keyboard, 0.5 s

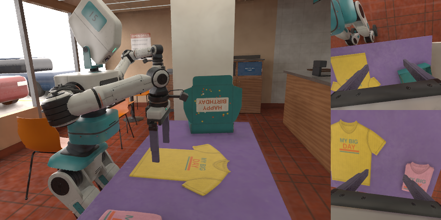R -28 325 762, 0 99 10, -26 10 -96, 128. L -49 222 1429, 0 100 0, 20 0 98, 128. Base. Camera 529, -1 23 97, 100 4 0

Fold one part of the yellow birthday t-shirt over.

R> d12 r2 w2 k5 q2
